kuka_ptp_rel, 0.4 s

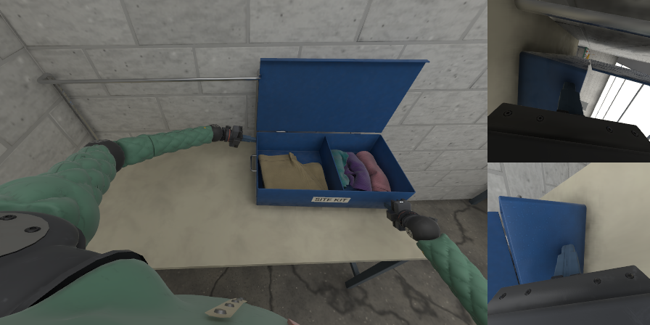R joints 6 48 -27 101 -158 35 102, 763 -402 66, 77 14 -62, -53 -40 -75, 0. L joints 48 44 -71 68 -22 41 -16, 901 256 120, 38 -89 -27, 10 -24 96, 0. Torso joints 923. Base. Head 20 49. Camera 134 30 859, 61 22 -76, 34 -94 0

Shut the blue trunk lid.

R: PTP_REL {A1 -1.81, A2 1.96, A3 0.45, A4 0.93, A5 1.77, A6 -2.77, A7 -0.40}
R: GRIP(5.0)
L: PTP_REL {A1 0.65, A2 -1.16, A3 -0.54, A4 -0.61, A5 -0.62, A6 -0.17, A7 0.60}
L: GRIP(4.1)
SET_base({forward 0.0, left 0.1, turn_left 0.05})
